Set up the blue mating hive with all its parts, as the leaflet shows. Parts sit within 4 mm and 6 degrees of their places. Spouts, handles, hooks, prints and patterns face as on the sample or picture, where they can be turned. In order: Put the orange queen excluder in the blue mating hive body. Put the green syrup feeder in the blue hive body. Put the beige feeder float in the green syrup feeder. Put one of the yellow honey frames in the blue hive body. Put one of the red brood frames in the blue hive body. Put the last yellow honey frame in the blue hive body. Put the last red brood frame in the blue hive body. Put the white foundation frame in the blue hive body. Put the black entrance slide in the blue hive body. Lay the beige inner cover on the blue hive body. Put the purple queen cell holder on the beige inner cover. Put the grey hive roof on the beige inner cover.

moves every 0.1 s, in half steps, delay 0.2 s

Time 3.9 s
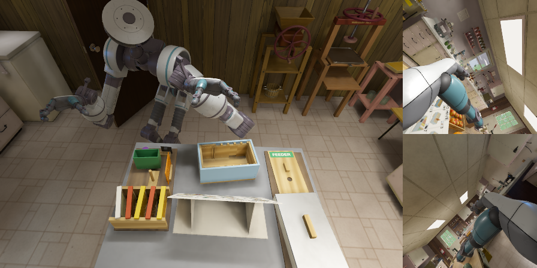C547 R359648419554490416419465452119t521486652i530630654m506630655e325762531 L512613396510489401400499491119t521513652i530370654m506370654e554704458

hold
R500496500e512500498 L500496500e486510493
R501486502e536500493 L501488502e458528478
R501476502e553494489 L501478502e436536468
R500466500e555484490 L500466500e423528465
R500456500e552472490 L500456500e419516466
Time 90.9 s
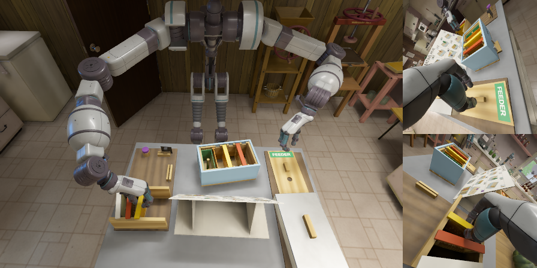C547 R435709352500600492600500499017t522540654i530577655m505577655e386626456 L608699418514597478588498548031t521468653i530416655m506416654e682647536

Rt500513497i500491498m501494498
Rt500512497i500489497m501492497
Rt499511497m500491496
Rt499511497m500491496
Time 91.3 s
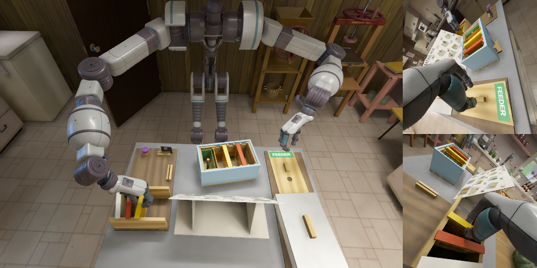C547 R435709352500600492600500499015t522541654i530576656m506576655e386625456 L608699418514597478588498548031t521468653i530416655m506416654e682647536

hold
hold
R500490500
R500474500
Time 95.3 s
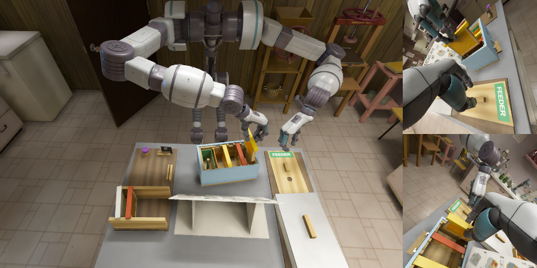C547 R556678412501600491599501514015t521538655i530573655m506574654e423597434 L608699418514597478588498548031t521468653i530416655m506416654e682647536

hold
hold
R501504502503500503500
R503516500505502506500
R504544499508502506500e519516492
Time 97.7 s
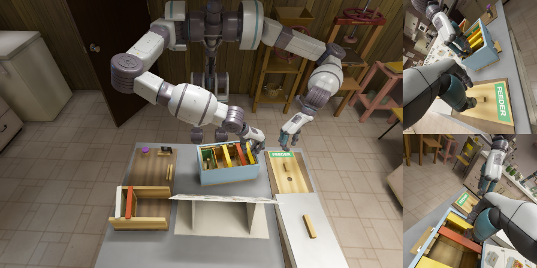C547 R556700412496600497599505513015t521538655i530573655m506574654e429609432 L608699418514597478588498548031t521468653i530416655m506416654e682647536

R500502497
R502502499499500498500
hold
R498500501497500500500
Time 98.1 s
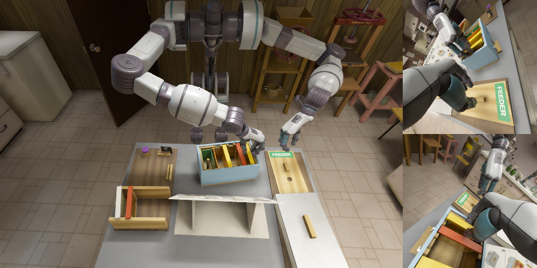C547 R556701411496600497599505513015t521538655i530573655m506574654e429610432 L608699418514597478588498548031t521468653i530416655m506416654e682647536

R498500501496500501500
hold
hold
hold
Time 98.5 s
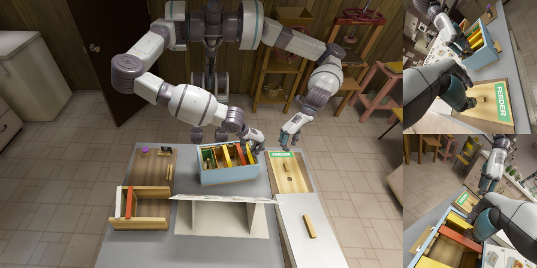C547 R556702411496600495599505513015t521538655i530573655m506574654e429609432 L608699418514597478588498548031t521468653i530416655m506416654e682647536

hold
hold
Rt499503499i500496499m500501500
Rt500501500i500499500m500499500
Rt501500500i500501500m500501500
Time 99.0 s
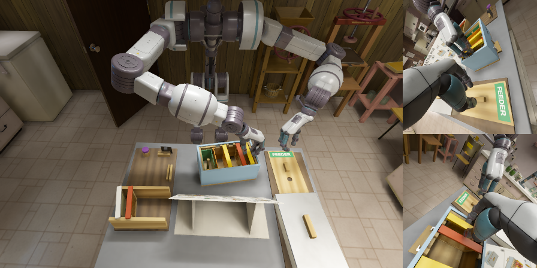C547 R556702411496600495599505513015t521538655i530573655m506574654e429609432 L608699418514597478588498548031t521468653i530416655m506416654e682647536

R500498500t501500500i500501500
R500488500i500501500
R498474501t500499500i500501500m500501500
R493452498t500497499i500505499m500505500e485472504
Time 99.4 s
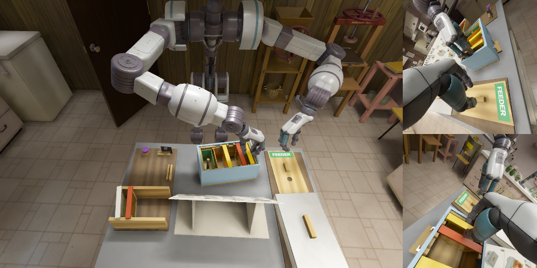C547 R556702411496600495599505513018t522536655i530575656m506575655e429609432 L608699418514597478588498548031t521468653i530416655m506416654e682647536

R479438494t500496499i500507499m500507500e474464509
R448448479499500498500t500498499m500505500e450478519
R418472465t500500499i499502500m500501500e430498528
R396492455e421514533
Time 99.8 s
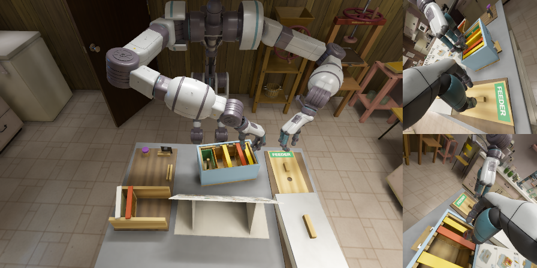C547 R551690409496600494599504513027t522534654i530581655m506581655e423603434 L608699418514596478588498548031t521468653i530416655m506416654e682647536

R393502451e423520533
R395508453500500500500e429522534
R399506455e438520535
R399502455e442516536
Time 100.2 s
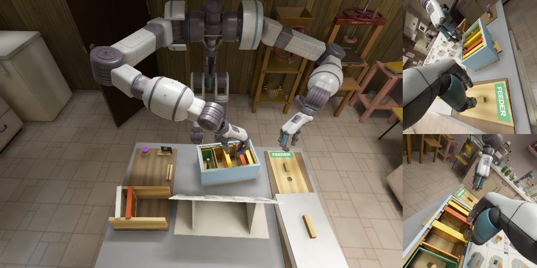C547 R529690399498600494599503513026t522534653i529581655m506581655e406607441 L608699418514597478588498548031t521468653i530416655m506416654e682647536

R396506455500498500500e446516535
R394510456e449516533
R395506453500500500500e455514533
R397506453e461514531
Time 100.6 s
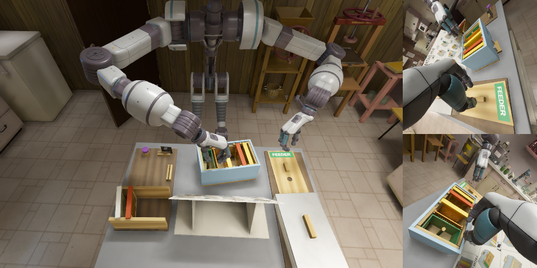C547 R507691390498600494599502514026t522534653i529581655m506581655e394611449 L608699418514597478588498548031t521468653i530416655m506416654e682647536

R397502453497500500500e465510530
R398510458e469514526
R396504455e474510522
R396508455e480510517
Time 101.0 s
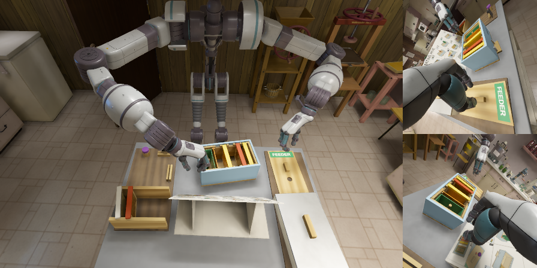C547 R485692379499600493599502514026t522534653i529581655m506581655e386614455 L608699418514596478588498548031t521468653i530416655m506416654e682647536

R396508455500498500500e485510513
R397504453e489508512
R397504456e494508508
R397506456498500501500e497508503
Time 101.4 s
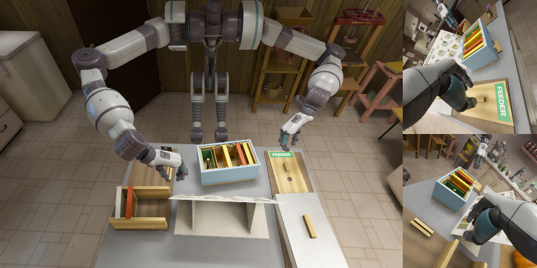C547 R466693371500600493599501515026t522534653i529581655m506581655e383616458 L608699418514597478588498548031t521468653i530416655m506416654e682647536

R397508456e502508499
R399506455e508510494
R400504453498500501500e515508487
R407516458e521512482
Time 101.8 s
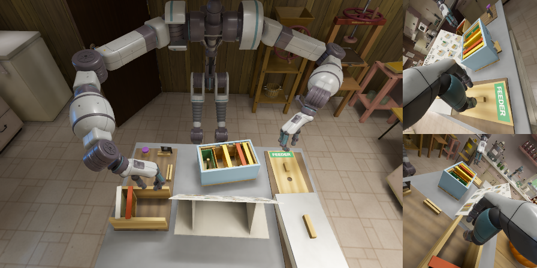C547 R441694359501600492599501515026t522534653i529581655m506581655e382618458 L608699418514596478588498548031t521468653i530416655m506416654e682647536

R419522464498500501500e523514481
R448526476
R477524488
R495516497
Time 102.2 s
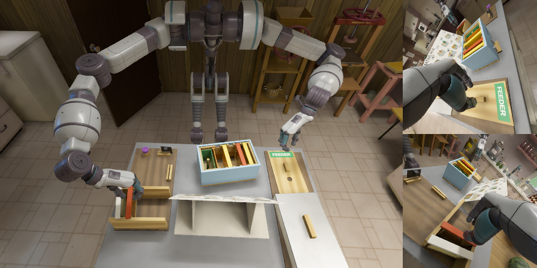C547 R425698352501600492599500515026t522534653i529581655m506581655e386621456 L608699418515597478588498548031t521468653i530416655m506416654e682647536

hold
hold
hold
hold
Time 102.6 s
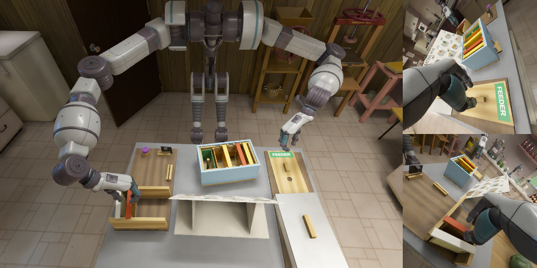C547 R424700352500600492599501515026t522534653i529581655m506581655e387623454 L608699418514596478588498548031t521468653i530416655m506416654e682647536

R503510500
R504518502
R504528502
R503530500
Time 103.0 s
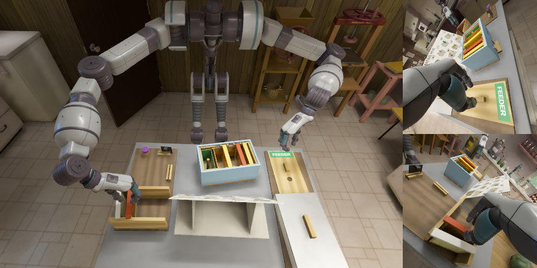C547 R424702352500600492599501515026t522534653i529581655m506581655e388624454 L608699418514597478588498548031t521468653i530416655m506416654e682647536

R503530500
R500522500
R500510500
hold
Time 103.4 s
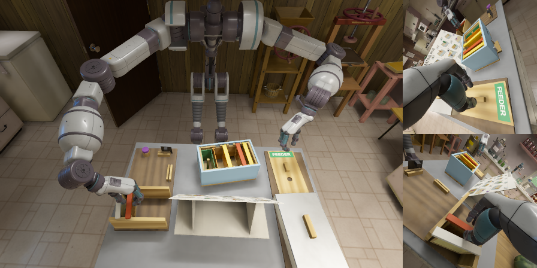C547 R425708352500600492599501515026t522534653i529581655m506581655e389626454 L608699418514597478588498548031t521468653i530416655m506416654e682647536

hold
hold
Rt500509500i500494500m500494500
hold
Rt501509500i500494500
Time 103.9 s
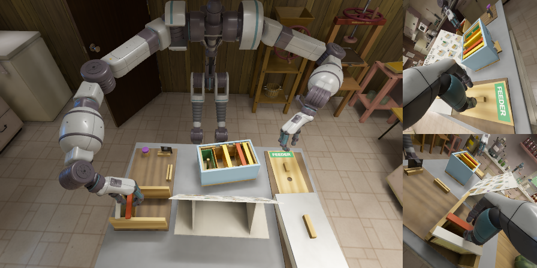C547 R425708352500600492599501515026t522535653i529581655m506580655e389627454 L608699418514597478588498548031t521468653i530416655m506416654e682647536

Rt501510499i500494499m500496499
Rt501513498i501493499m500494499
R500502500t501515497i501492499m500492498
Rt501514496i501491498m500491497
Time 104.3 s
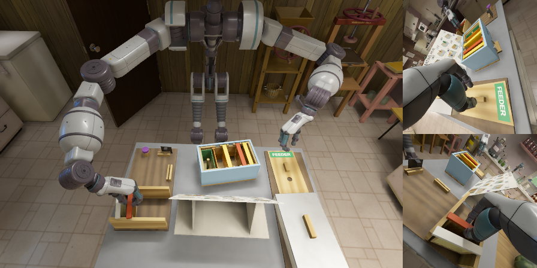C547 R424708352500600492599501515015t522541655i530576655m506576655e389627454 L608699418514597478588498548031t521468653i530416655m506416654e682647536

Rt500511497i500488496m500490495
Rt499509497i499490497m501490495
hold
hold
hold
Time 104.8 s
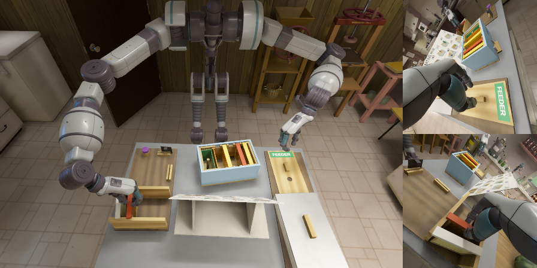C547 R425708352500600492599501515015t522539655i531574655m505574655e389627454 L608699418514597478588498548031t521468653i530416655m506416654e682647536

R497492500
R497476500e496482501
R500450500e490470501
R502426499e488462505
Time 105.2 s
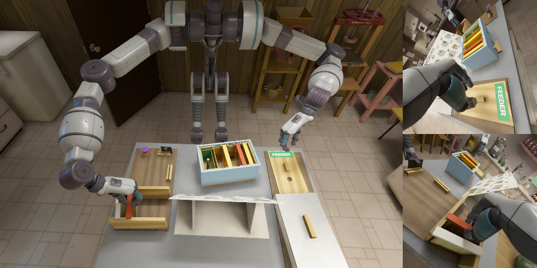C547 R424707352500600492599501515015t521538655i530573655m506573654e388626454 L608699418514597478588498548031t521468653i530416655m506416654e682647536

R501408502e485458507
R504394502e485452507
R516398510e482454513
R533412517e482460513
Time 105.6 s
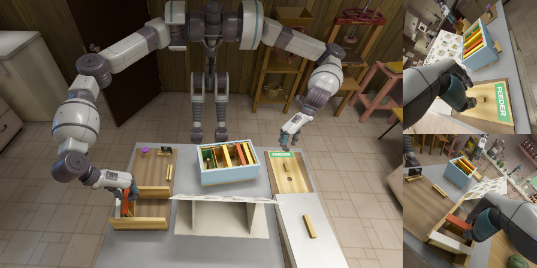C547 R424690352500600491599501515015t521537655i530572655m506573654e385616456 L608699418514596478588498548031t521468653i530416655m506416654e682647536

R560444530e480472517
R585474541502500499500e480484520
R597492546e483492514
R597496546e486494514
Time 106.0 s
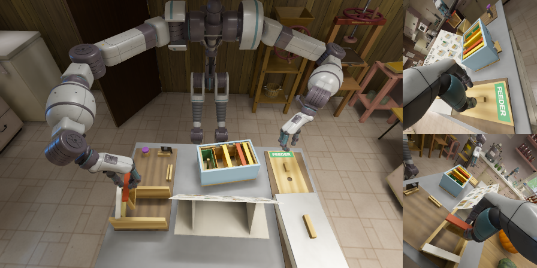C547 R431676356500600491599501515015t521537655i530572655m506573654e382610459 L608699418514596478588498548031t521468653i530416655m506416654e682647536

R597496546e494494505
R597494546e498494501
R598498548e502496499
R598498548e505494496
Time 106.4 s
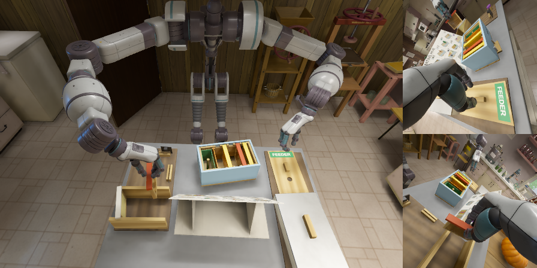C547 R452674366500600492599502515015t521537655i530572655m506573654e379608461 L608699418514596478588498548031t521468653i530416655m506416654e682647536

R598496545e509492492
R597498546e514492486
R597496546e517492483
R597496546e518492484
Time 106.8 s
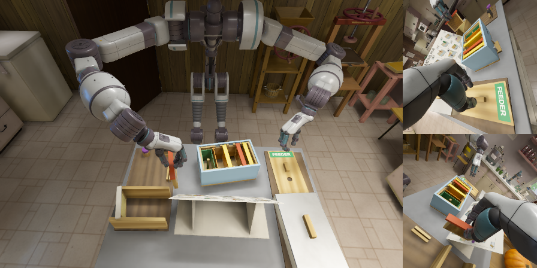C547 R472674376500600492599501515015t521537655i530572655m506573654e380607460 L608699418514597478588498548031t521468653i530416655m506416654e682647536

R597494546e524490479
R595496548e527488477
R597500549e531490474
R597494546e535486473
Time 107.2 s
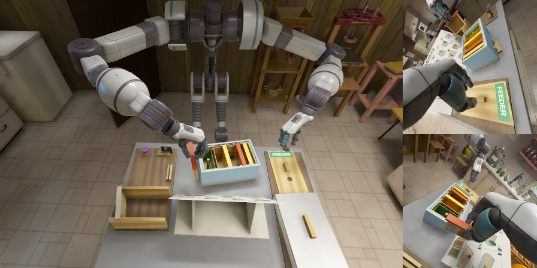C547 R493672386500600491599501515015t521537655i530572655m506573654e385604456 L608698418515596478588498548031t521468653i530416655m506416654e682646536

R597496546e542482469
R597496546e544484468
R598496548e548484467
R594498546499500498500e549486469
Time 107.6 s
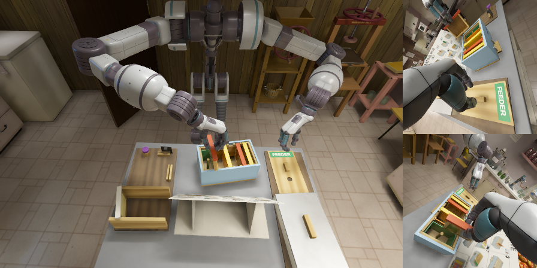C547 R514672397500600492599501515015t521537655i530572655m506573654e393601450 L608699418515597478588498548031t521468653i530416655m506416654e682647536

R585506541e549486471
R569522536e546496474
R541526520e528506484
R516522507e510510494
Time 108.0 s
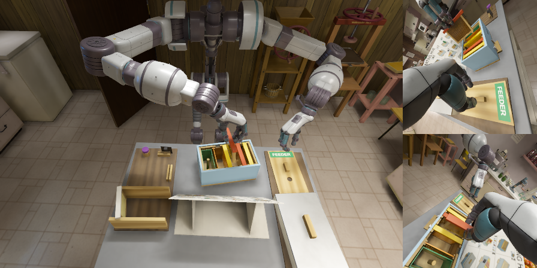C547 R535673408500600491599501515015t521537655i530572655m506573654e407597441 L608699418515597478588498548031t521468653i530416655m506416654e682647536

R500516500e502510499
R497508500e497506500
R500502500e497502500
hold
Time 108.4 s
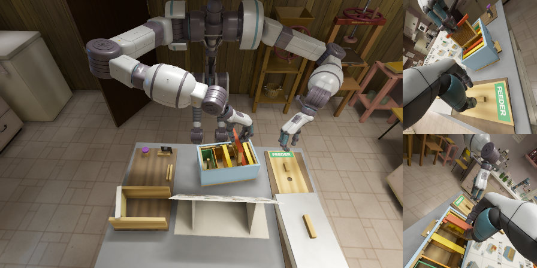C547 R539677409500600491599501515015t521537655i530572655m506573654e409599441 L608699418514597478588498548031t521468653i530416655m506416654e682647536

hold
hold
hold
hold
